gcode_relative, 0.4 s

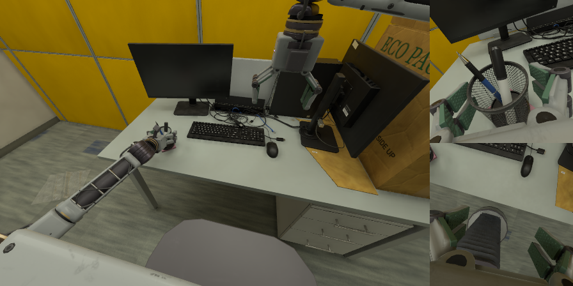R 504 -58 1141, 0 0 -100, 0 -100 0, 112. L 643 414 818, 91 13 -39, 14 -99 0, 102. Camera 105 21 1348, 70 17 -69, 23 -97 0

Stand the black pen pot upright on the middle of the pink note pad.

T2 G91 G1 X-9.1 Y-1.4 Z3.9 A-0.1 B0.2 C0.0 S110.7
